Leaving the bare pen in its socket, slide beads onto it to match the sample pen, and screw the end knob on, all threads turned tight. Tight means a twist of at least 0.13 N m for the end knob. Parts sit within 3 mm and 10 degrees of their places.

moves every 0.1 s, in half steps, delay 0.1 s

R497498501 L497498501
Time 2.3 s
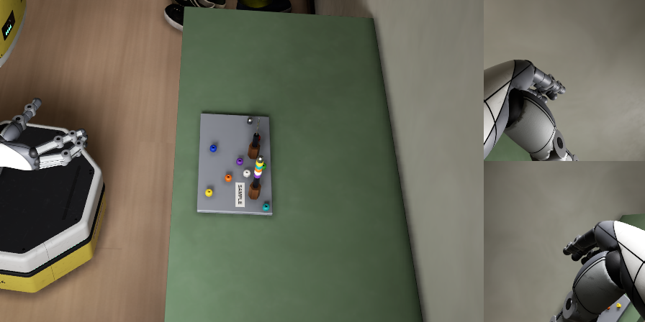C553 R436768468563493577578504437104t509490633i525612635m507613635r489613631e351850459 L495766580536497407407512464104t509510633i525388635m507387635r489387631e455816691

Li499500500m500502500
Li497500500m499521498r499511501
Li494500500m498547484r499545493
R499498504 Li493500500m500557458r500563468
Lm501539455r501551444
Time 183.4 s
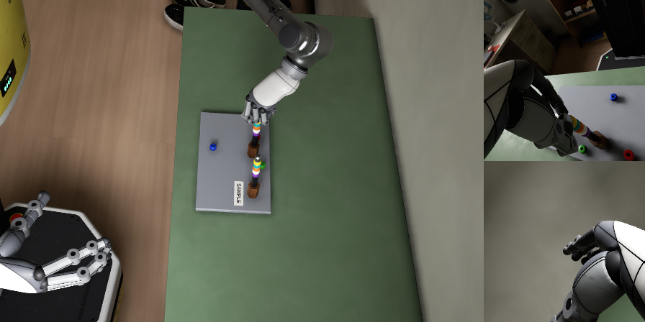C553 R459720383563492577577504437104t509490633i525612635m507613635r489613631e374803375 L539822520500600500577500563001t518460623i519436624m507451567r489453560e496753587

L499500504500520500500t503471483
L499500504500528500500t503471483
Lt503471484
Lt503471484
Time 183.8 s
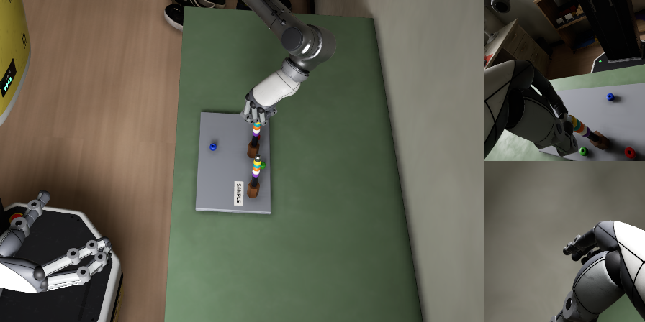C553 R459720383563493577577504437104t509490633i525612635m507613635r489613631e374803375 L539822520500600499585501553001t518460623i518436624m507451567r489453560e497753584

L498500506503502499500t503471484
Lt503471484
Lt503471484
Lt503471484
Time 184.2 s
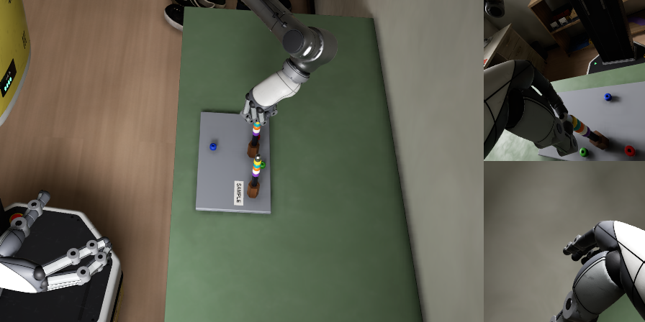C553 R459720383563493577577504437104t509490633i525612635m507613635r489613631e374803375 L539822520500600500585500552000t518460623i518436624m507451567r489453560e498753583

L499500504500504500500t503471484e503496492
L499500504500512500500t503471484e505494485
L499500504501516498500t503471484
Lt503471484
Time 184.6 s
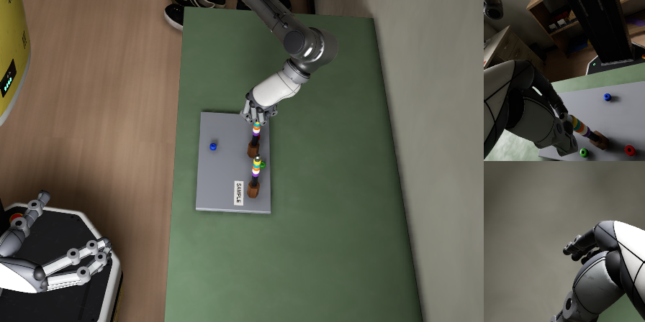C553 R459720383563493577577504437104t509490633i525612635m507613635r489613631e374803375 L539822520499600500587501549000t518460623i518436624m507451567r489453560e498752582

L498500506t503471484
L498500506500502500500t503471484
Lt503471484
Lt503471484
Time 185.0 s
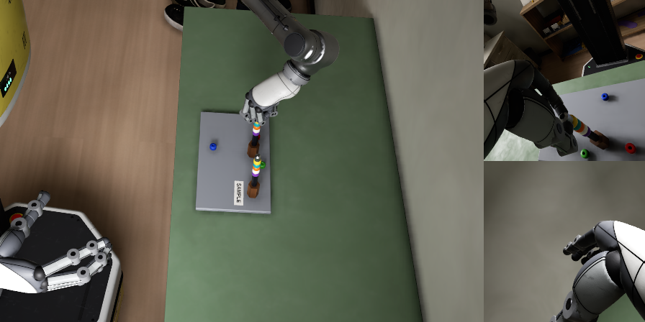C553 R459720383563492577577504437104t509490633i525612635m507613635r489613631e374803375 L539822520500600500589500545000t518460623i518436624m507451567r489453560e498752581

Lt501482492i504519490
Lt500497499i501504499
Lt500501500i500499500
hold
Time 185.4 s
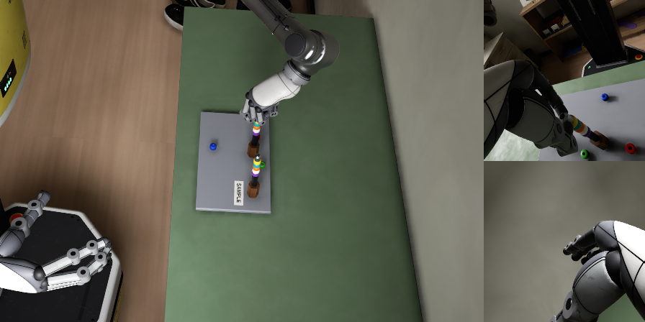C553 R459720383563492577577504437104t509490633i525612635m507613635r489613631e374803375 L539822520500600500589500545001t518460623i518435625m507451567r489453560e498752581

Lt500501500i500499500
Lt500501500i500499500
Lt499504500i499496500
Lt499508500i499493499m500501505r500502504
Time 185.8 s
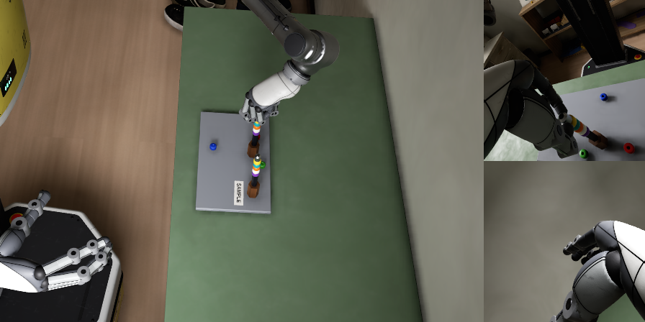C553 R459720384563493577577504437104t509490633i525612635m507613635r489613631e374803375 L539822521500600500589500545004t518462623i518433625m507451567r489453560e498752581

Li500495499m500502508r500501505
Li500499499m500502508r500501506
Lm500500506r500501506
Lm499500505r500501505
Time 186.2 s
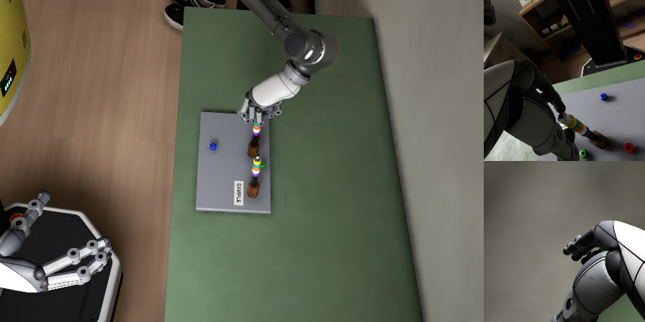C553 R459720384563493577577504437104t509490633i525612635m507613635r489613631e374803375 L539822521500600500589500545013t516470623i518428624m507453576r489455566e498752581

Li500501500r500501504
Lm500500502r500501502
hold
hold
L497498503500454500500
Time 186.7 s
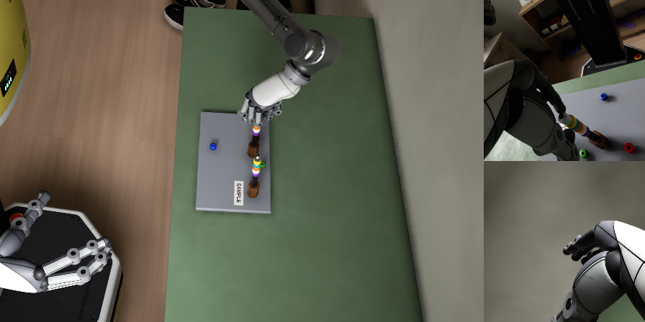C553 R459720384563493577577504437104t509490633i525612635m507613635r489613631e374803375 L539822521500600500589500545013t516470623i518429624m507453580r489456571e498752581

L496500505501408498500e466504588
L497500509498386499500
L497496509496386499500
L496498507496390499500e449490595
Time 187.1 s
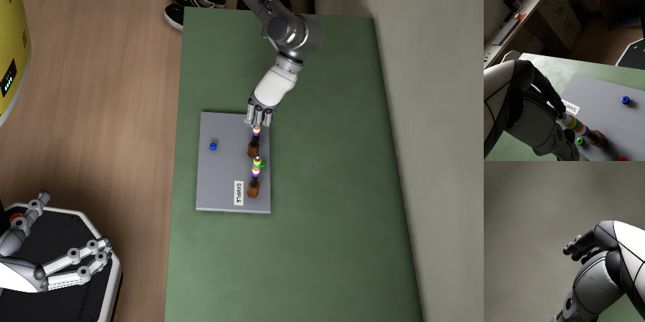C553 R459720384563493577577504437104t509490633i525612635m507613635r489613631e374803375 L539822521500600502538498593013t516470623i518429624m507453580r489457571e490753601

L497500503499392497500e452486581
L496500501496396499500e449514565
L492498497494400498500e438572545
L492498499497398497500e435608523
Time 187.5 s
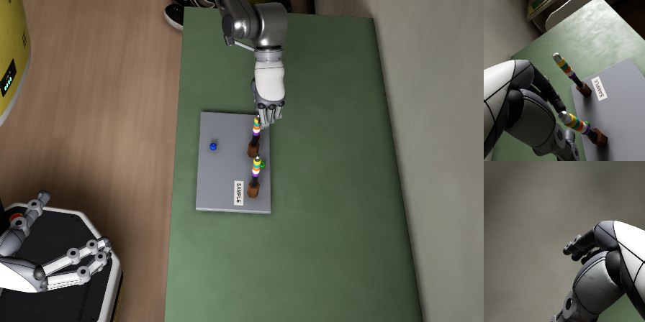C553 R459720383563492577577504437104t509490633i525612635m507613635r489613631e374803375 L539822522499600502473498596013t516470623i518429624m507453580r489457571e483752612

L495498503499392497500e444616498
L497496501497410495500
L498498499497452495500
hold
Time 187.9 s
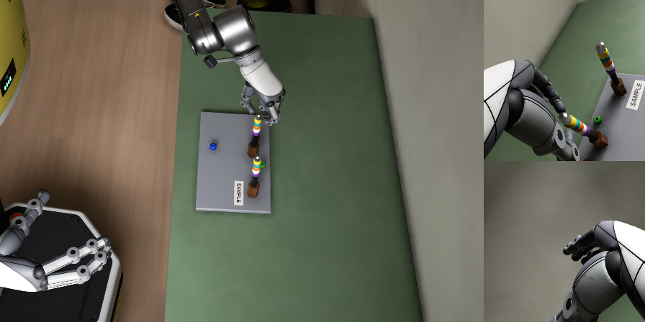C553 R459720384563493577577504437104t509490633i525612635m507613635r489613631e374803375 L538822522500600500420500560013t516470623i518429624m507453580r489457571e472772613

L499500502501498498500
hold
hold
hold
Lt500497500i500502500
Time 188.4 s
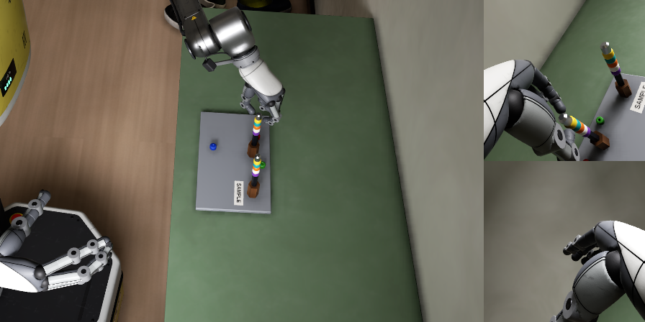C553 R459720384563493577577504437104t509490633i525612635m507613635r489613631e374803375 L539822522501600500418501558013t516470623i518429624m507453580r489457571e471774612

L497500501t501494500i501505500
hold
Lt501494500i501505500
Lt501494500i500505500
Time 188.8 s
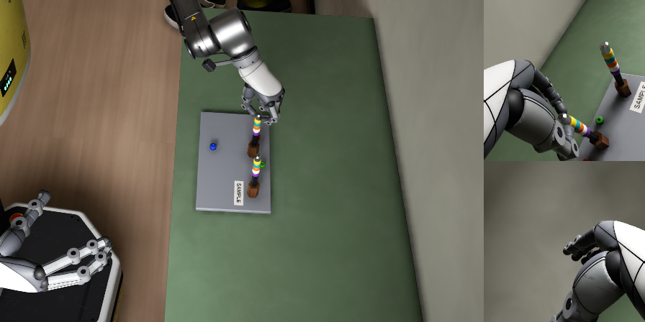C553 R459720384563493577577504437104t509490633i525612635m507613635r489613631e374803375 L538822522501600500418501558005t517465623i519433624m507453580r489457571e471774612

Lt501494500i500505500
Lt501494498i501505498
Lt501484493i503516491m500500498r500500498
Lt503474486i505525483m500500496r500500497
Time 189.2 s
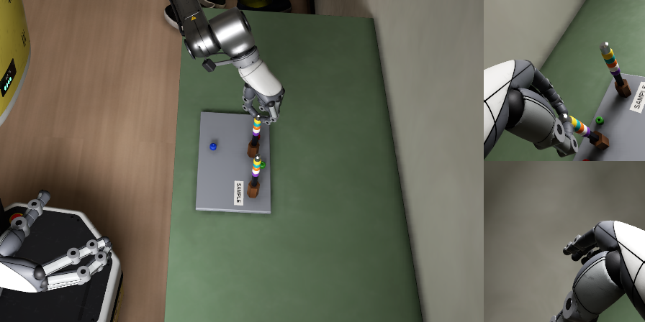C553 R459720384563493577577504437104t509490633i525612635m507613635r489613631e374803375 L538822522501600500418501558000t518461623i519436624m507453580r489457571e471774612

Lt503470484i506527482r500500497
Lt504469483i506528481m500500497r500500497
Lt504469483m500500497r500500497
Lt504470483m500500497r500500497
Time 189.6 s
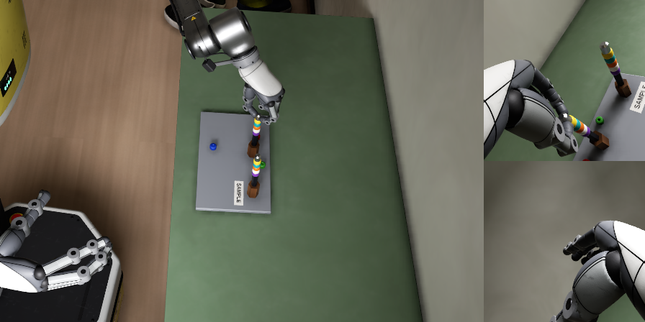C553 R459720384563493577577504437104t509490633i525612635m507613635r489613631e374803375 L538822522501600500418501558000t518460623i519436624m507453575r489456567e471774612

Lt504470483m500500497r500499497
Lt504470483m500500497r500499497
L497498501500502500500t504470484m500500497r500499497
L497498501500516500500t504470484m500500497
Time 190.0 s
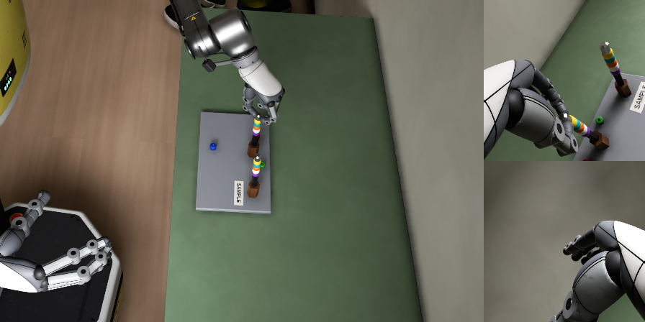C553 R459720384563493577577504437104t509490633i525612635m507613635r489613631e374803375 L538822522501600500418501558000t518460623i519436624m507453571r489455563e471774612

L499498502500528500500t504470483m500499498r500499498
L499498502500522500500t504470483m500499498
Lt504470483m500499499r500498499
Lt504470483
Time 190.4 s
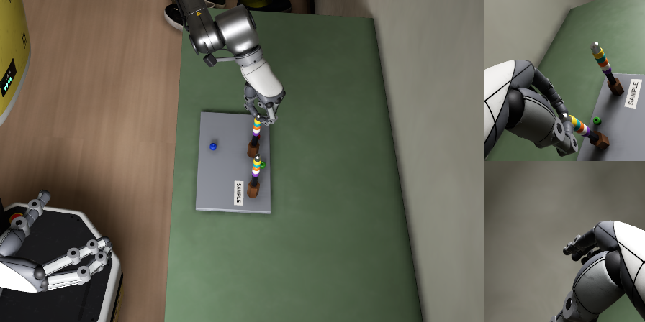C553 R459720384563493577577504437104t509490633i525612635m507613635r489613631e374803375 L538822522501600500427500568000t518460623i519436624m507452568r489454560e472771614

Lt504470483
L497498501500502500500t504470483
L499498502500516500500t504470483
L499498502500528500500t504470483
L499496502500522500500t504470483
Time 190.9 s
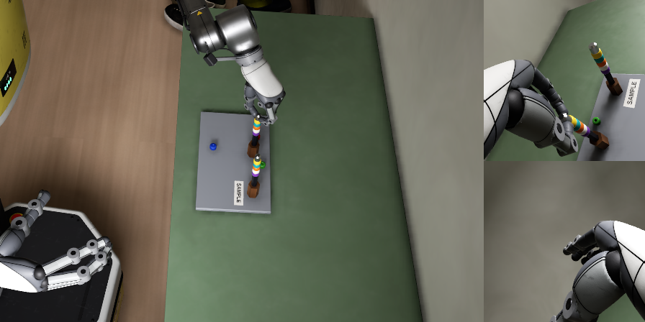C553 R459720384563493577577504437104t509490633i525612635m507613635r489613631e374803375 L539822522501600500432500574000t518460623i519436624m507452568r489453560e473768614

Lt504470483
Lt504470483
Lt504470483
Lt504470483
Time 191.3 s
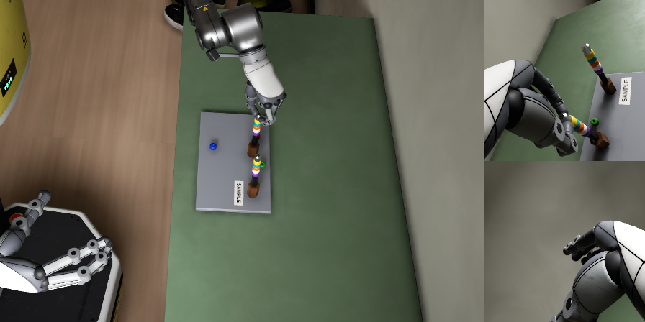C553 R459720384563493577577504437104t509490633i525612635m507613635r489613631e374803375 L539822522500600500437500578000t518460623i519436624m507452568r489453560e474767615

Lt504470483
Lt504470483
L496496501t504470483
Lt504470483
Lt504470483
Lt504470483
Lt504470483
L497496501500510500500t504470483
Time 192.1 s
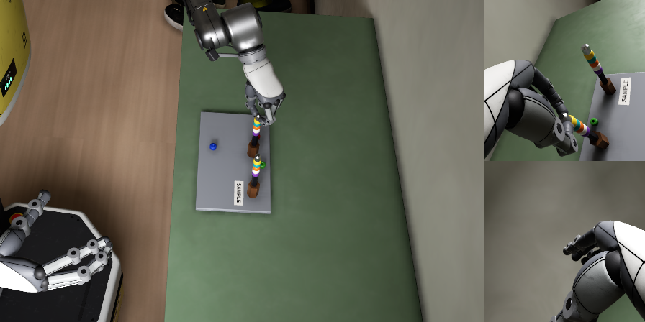C553 R459720384563493577577504437104t509490633i525612635m507613635r489613631e374803375 L538822522500600500437500578000t518460623i519436624m507452568r489453560e473767615

L497496501500524500500t504470483
L499498502500534500500t504470483
L499498502500538500500t503470483
L497496501499530502500t503470483
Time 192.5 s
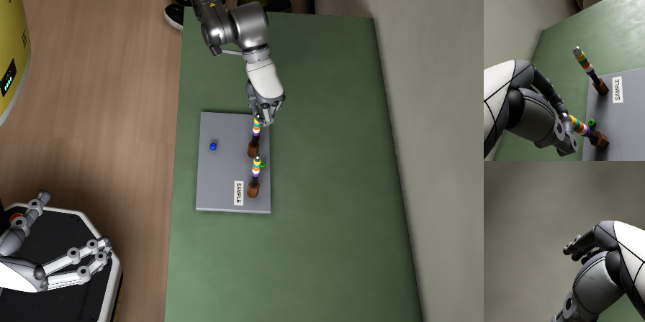C553 R459720384563493577577504437104t509490633i525612635m507613635r489613631e374803375 L539822521501600500452500588000t518460623i519436624m507452568r489453560e475763615

L497496501499516502500t503470483e515478494
Lt503470483
Lt503470483
Lt503470483
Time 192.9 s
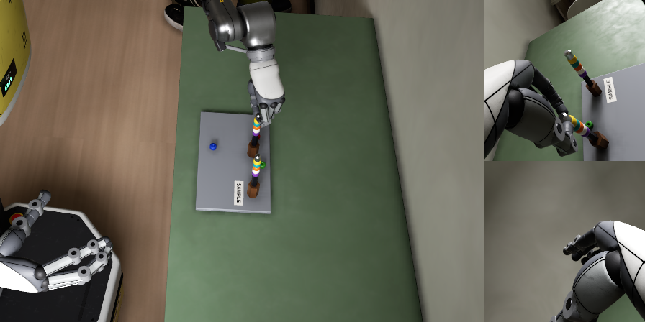C553 R459720384563493577577504437104t509490633i525612635m507613635r489613631e374803375 L539822521500600500462500592000t518460623i519436624m507452568r489453560e478758614

L497498501500508500500t503470483
L497498501500522500500t503470483
L497498501500534500500t503470483
L497498501500538500500t503470483
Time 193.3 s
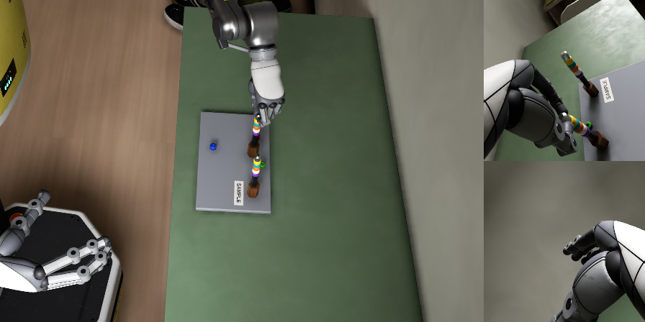C553 R459720384563493577577504437104t509490633i525612635m507613635r489613631e374803375 L539822521500600500474500597000t518460623i519436624m507452568r489453560e480756613

L497498501500532500500t503470483
Lt503470483
L496498501t503470483
Lt503470483
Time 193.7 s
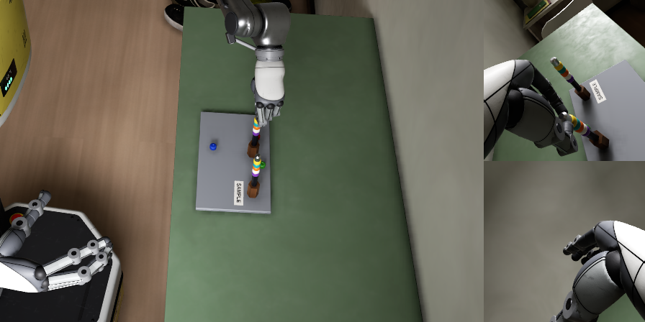C553 R459720384563493577577504437104t509490633i525612635m507613635r489613631e374803375 L539822521500600500488500599000t518460623i519436624m507452568r489453560e482755612

Lt503470484
L496498501500510500500t503470484
L496498501500524500500t503470484
L496498501500526500500t503470483
L497498501500516500500t503470483
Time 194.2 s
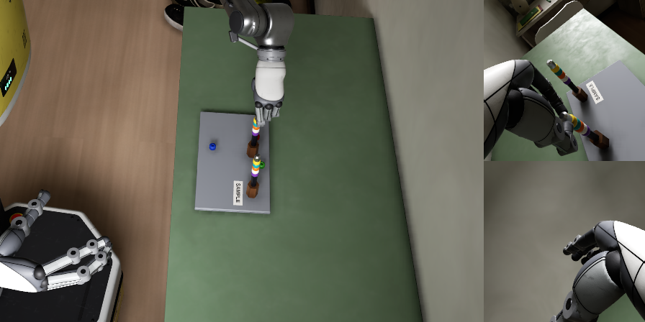C553 R459720384563493577577504437104t509490633i525612635m507613635r489613631e374803375 L539822521500600500498500600000t518460623i518436624m507452568r489453560e483755610

Lt503470483
Lt503470483
Lt503470483i507529480
Lt501484493i503516492
Lt500499500i500501500
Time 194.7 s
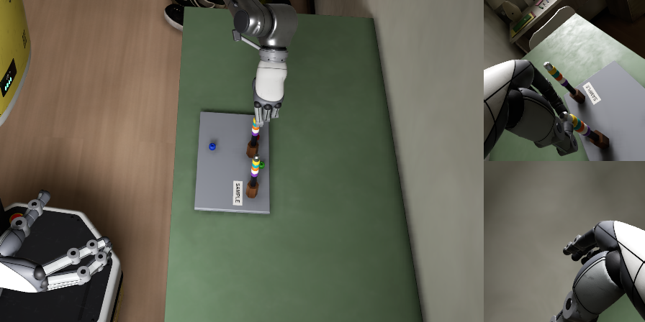C553 R459720384563493577577504437104t509490633i525612635m507613635r489613631e374803375 L539822521500600500502500600000t518460623i518436624m507452568r489453560e483755609

Lt500501500i500499500
hold
L497498501t500501500i500499500
Lt500501500i500499500
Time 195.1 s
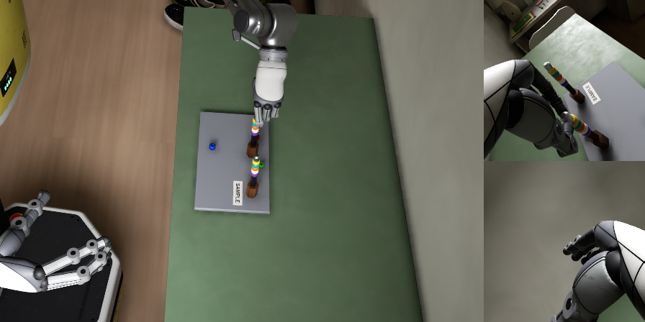C553 R459720384563493577577504437104t509490633i525612635m507613635r489613631e374803375 L539822521500600500502500600002t518461623i518434624m507452568r489453560e483755609

Lt499505499i499495499m500500501
Lt499508499i499493499m500501506r500502505
Li500496499
Lm500500507r500501506
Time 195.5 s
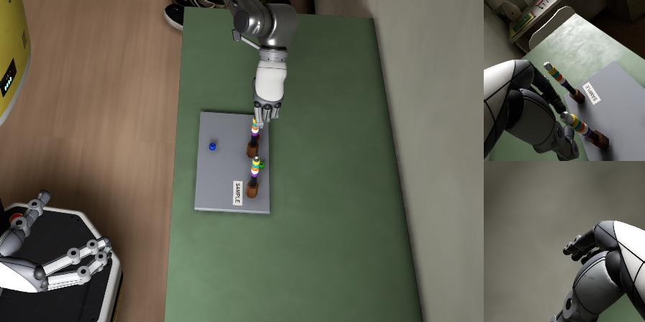C553 R459720384563493577577504437104t509490633i525612635m507613635r489613631e374803375 L539822521500600500502500600011t517467622i518428624m507453572r489454563e483755609

Li500501500m500500506r500501506
Lm500500505r500501505
Lr500501504
Li500501500m500500502
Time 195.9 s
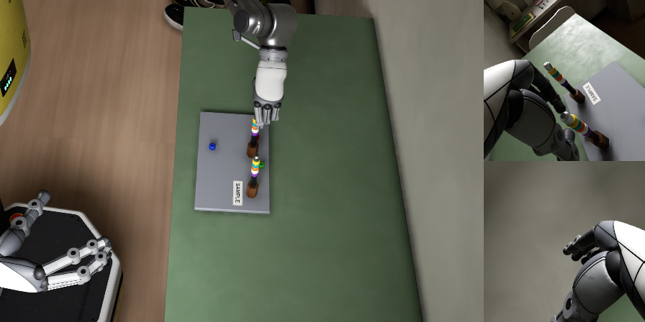C553 R459720384563493577577504437104t509490633i525612635m507613635r489613631e374803375 L539822521500600500502500600013t516470622i518428623m507453579r489456570e484755609

hold
L496498501
L493500502
L493500502500484500500
L495500503502452501500
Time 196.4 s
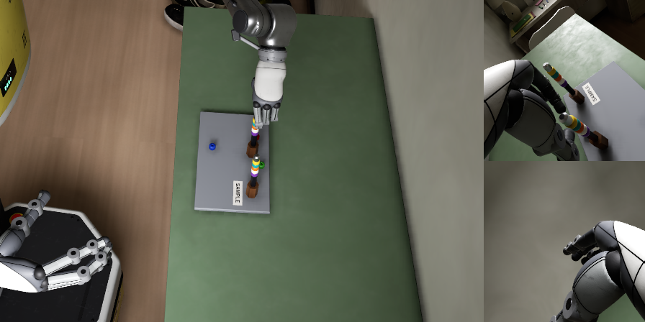C553 R459720384563493577577504437104t509490633i525612635m507613635r489613631e374803375 L538822521500600500498500600012t516470622i518429623m507453580r489456571e483755610

L495500503500430500500
L493498502498422499500
L495496503499438497500
L497498501499468497500
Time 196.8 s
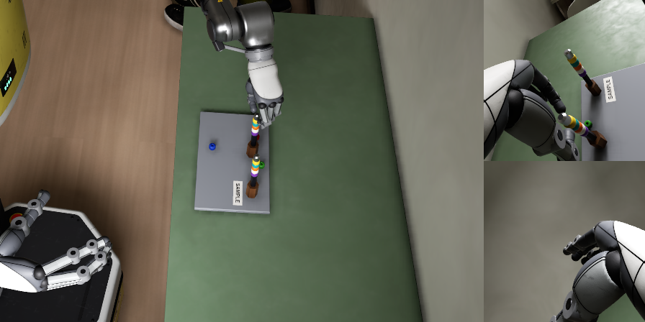C553 R459720384563493577577504437104t509490633i525612635m507613635r489613631e374803375 L537822521499600500455499589012t516470622i518429623m507453580r489456571e478757615

hold
hold
hold
L497498501
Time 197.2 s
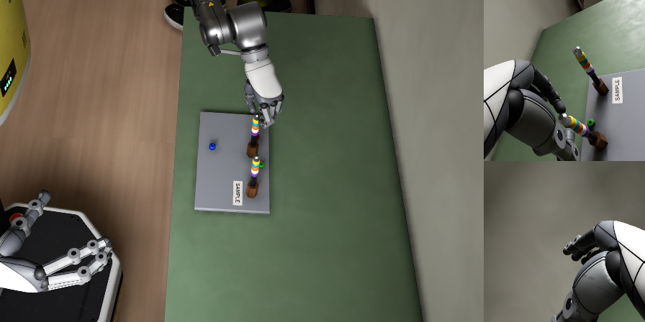C553 R459720384563493577577504437104t509490633i525612635m507613635r489613631e374803375 L538822521500600500448500585012t516470622i518429623m507453580r489456571e476760615

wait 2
Lt500498500i500501500
Lt501495500i501505500
hold
Lt501495500i501505500
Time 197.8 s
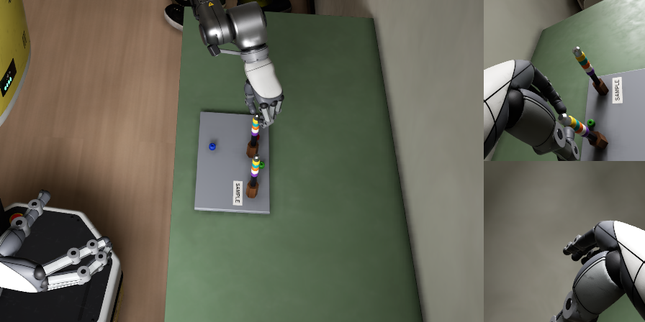C553 R459720384563493577577504437104t509490633i525612635m507613635r489613631e374803375 L538822521500600500448500585008t517466622i518432624m507453580r489456571e476760615

Lt501495500i500505500
Lt501495500
Lt500499500i499500500
Lt501490496i502510495m500500498r500500498
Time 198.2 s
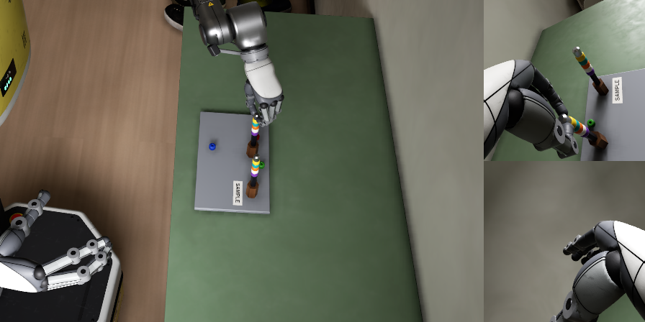C553 R459720384563493577577504437104t509490633i525612635m507613635r489613631e374803375 L538822521500600500448500585002t518462623i518436624m507453580r489456571e476760615

Lt502479490i504521487m500500496r500500497
Lt503471485i506527481r500500497
Lt503472486i505527482m500500497r500500497
Lt504471485i505528481m500500497r500500497
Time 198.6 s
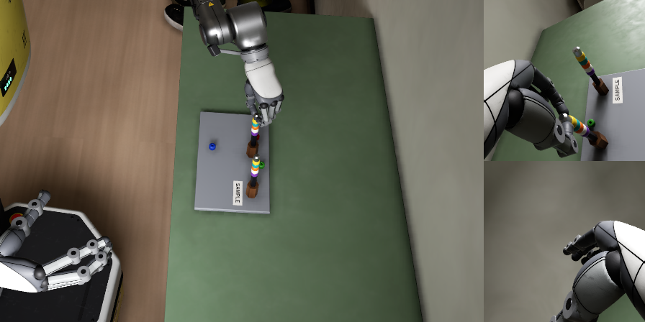C553 R459720384563493577577504437104t509490633i525612635m507613635r489613631e374803375 L538822521500600500448500585000t518461622i520436623m507453576r489456568e476760615

Lt503471485m500500497r500500497
Lt504471485m500500497r500499497
Lt503471485m500500497r500499497
Lt503471485m500500497r500499497
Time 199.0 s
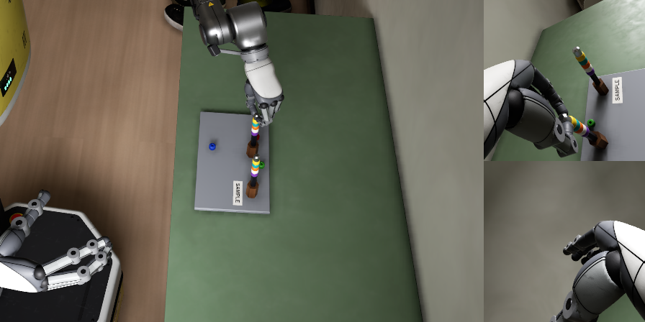C553 R459720384563493577577504437104t509490633i525612635m507613635r489613631e374803375 L538822521500600500448500585000t518461622i519436624m507453572r489455564e476760615

Lt503471485m500500497r500499497
Lt503473486i506526483m500500497
L497500501t503475488i505525485m500499498r500499498
Lt502477489i505523486m500499498r500499499
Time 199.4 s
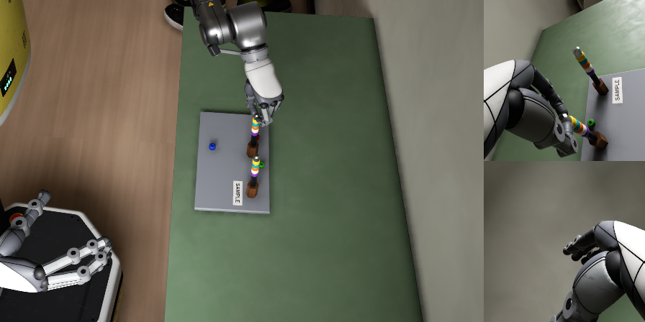C553 R459720384563493577577504437104t509490633i525612635m507613635r489613631e374803375 L538822521500600500448500585000t518461622i519436624m507453569r489454561e476760615

Lt502483492i504518490m500499498r500499499
Lt501485494i503515492
Lt501485494
L499500502500508500500t501484493i503517491m500500501
L499500502500524500500t502481491i504520489
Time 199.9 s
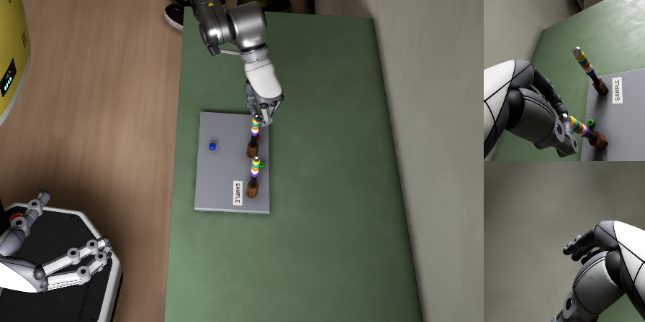C553 R459720384563493577577504437104t509490633i525612635m507613635r489613631e374803375 L538822521500600500448500585001t518461622i519436624m507451566r489453560e476760615

L499500502500526500500t502479490i505521488
Lt502476489i505523486
L497500501500504500500t503474487i506526483
Lt503471485i506528481
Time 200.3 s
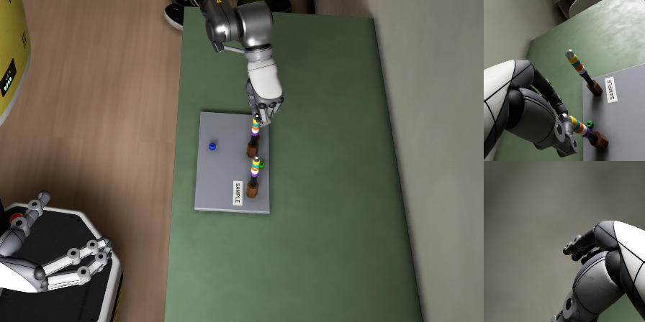C553 R459720384563493577577504437104t509490633i525612635m507613635r489613631e374803375 L538822521500600500460500592001t518461622i519436624m507451568r489453560e478757615

Lt503471485
L497500501500508500500t503471485
L497500501500524500500t503471485
L497500501499536502500t503472485
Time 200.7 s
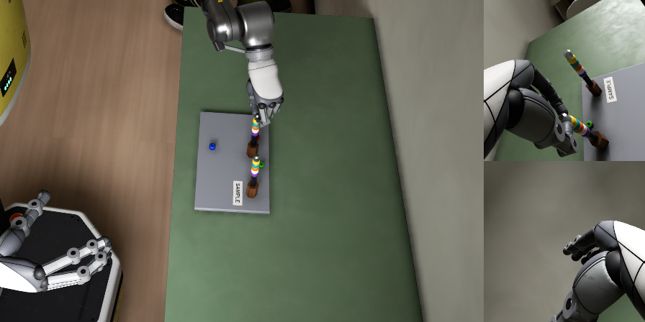C553 R459720384563493577577504437104t509490633i525612635m507613635r489613631e374803375 L538822521501600500464500593001t518461622i519436624m507451568r489453560e478756615

L496500501499540502500t503472485
L496500501500530500500t503472485
L496500501500516500500t503472485
Lt503472485
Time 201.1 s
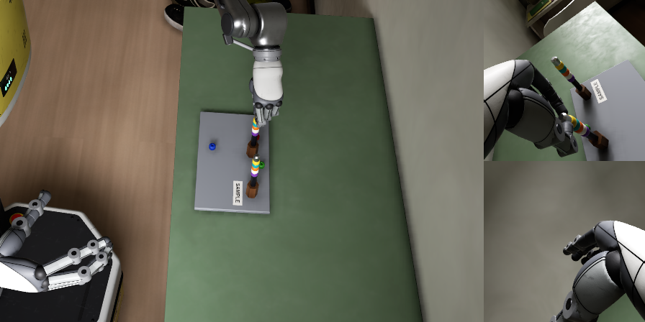C553 R459720384563493577577504437104t509490633i525612635m507613635r489613631e374803375 L538822521501600500486500599001t518460622i519436624m507451568r489453560e482753612

Lt503472485
Lt503472485
L496500501500506500500t503472485
L496500501500514500500t503472485
L494500500500516500500t503472485
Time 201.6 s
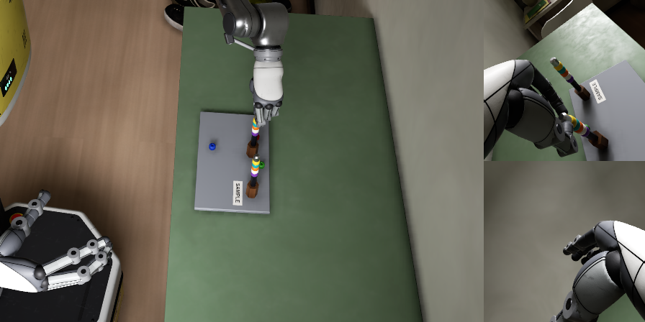C553 R459720384563493577577504437104t509490633i525612635m507613635r489613631e374803375 L538822521500600500488500599001t518460622i519436624m507451568r489453560e482753612

Lt503472485i507529480
Lt502472485
Lt503472485
Lt502472485
L496500501500506500500t502472485
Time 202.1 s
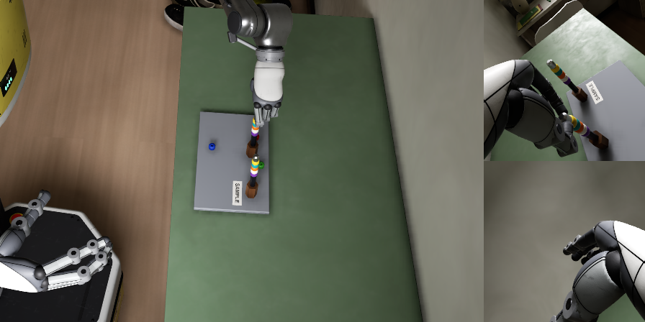C553 R459720384563493577577504437104t509490633i525612635m507613635r489613631e374803375 L538822521500600500495500600001t518460622i518436624m507451568r489453560e483753611

L496500501500514500500t502472485
L496500501500516500500t502472485
Lt502472486
Lt502472486
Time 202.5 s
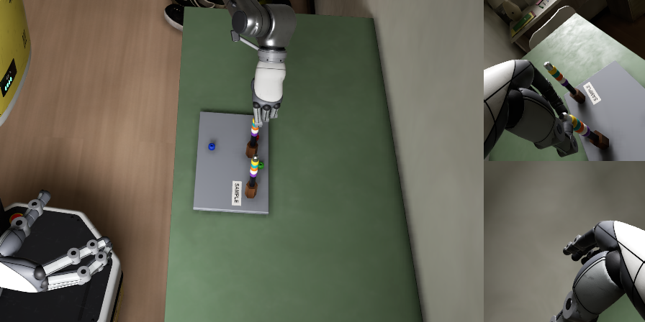C553 R459720384563493577577504437104t509490633i525612635m507613635r489613631e374803375 L538822521500600500502500600001t518460622i518436624m507451568r489453560e484753609

Lt502472486
Lt502472486
L495500503500506500500t502472486
L495500503500514500500t502472486
L495500503500516500500t502472486
Lt502472485
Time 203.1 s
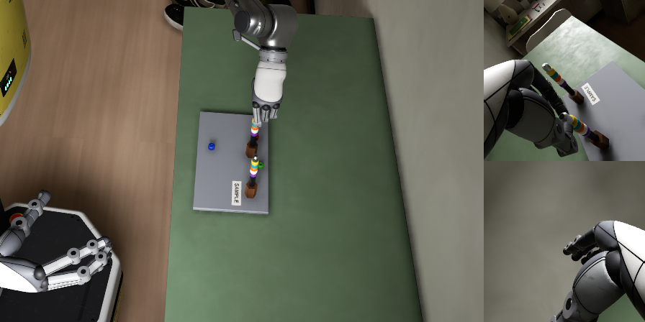C553 R459720384563493577577504437104t509490633i525612635m507613635r489613631e374803375 L538822521500600500509500600001t518460622i519436624m507451568r489453560e485753608

Lt502472485
Lt502472485
Lt502472485
Lt500485494i503516492
Lt500501500i500501500
